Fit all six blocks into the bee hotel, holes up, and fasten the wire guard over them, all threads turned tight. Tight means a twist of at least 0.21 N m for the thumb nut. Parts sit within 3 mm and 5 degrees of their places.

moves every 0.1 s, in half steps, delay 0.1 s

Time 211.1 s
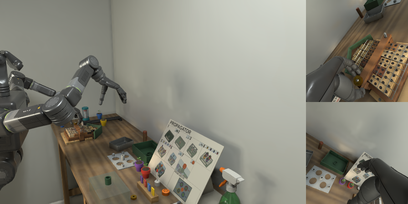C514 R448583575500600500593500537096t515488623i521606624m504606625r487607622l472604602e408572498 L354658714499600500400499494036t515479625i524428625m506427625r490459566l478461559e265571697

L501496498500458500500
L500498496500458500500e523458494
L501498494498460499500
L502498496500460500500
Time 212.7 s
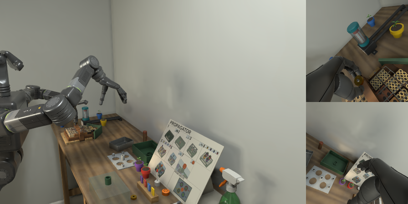C514 R448584575500600500593500537096t515488623i521606624m504606625r487607622l472604602e408572498 L355658714501600500532500405023t515472625i524434626m506433625r490460566l478461559e286599707

L496500498499574502500t501500500i500501500m500505500
L495500497500610500500t501494498i499503499m500502499
L497498496500622500500t501487496i498506498m500503498r500500497l501500498
L498498495498622499500t501480493i498509497m500506497e423400457
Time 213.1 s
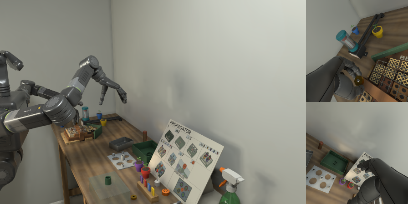C514 R448583575500600500593500537096t515488623i521606624m504606625r487607622l472604602e408572498 L354658715500600500472500404020t516470624i524435626m506436625r490460565l479461559e273584703

L500498496498618499500i498510497r500500497l501500497
L500496496498600499500t500483495m500507497r500500497
L499496497499574497500t500484495i499511497r500500497l500500498
L502496496499550497500r500500497l500500498
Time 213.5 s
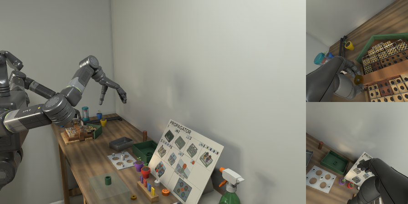C514 R448583575500600500593500537096t515488623i521606624m504606625r487607622l472604602e408572498 L354658714499600500418499442019t515469624i524435625m505435625r490460561l479460556e266570697

L502496496498538499500t499489497i499508498m501505498r500500497l500500498
L502496496500538500500t500489497l500499498
L499496497500538500500r500499498l500499498
L501496498500538500500i498506498r500499498l500499498e522472498
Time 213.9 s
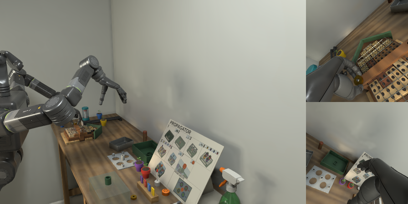C514 R448583575500600500593500537096t515488623i521606624m504606625r487607622l472604602e408572498 L354658714500600500406500465019t514469624i524435625m506435625r490460558l478460553e269564696

L501496498500536500500
L501496498501536498500
L501496498501538498500r499499499l500499499
L502496496500538500500
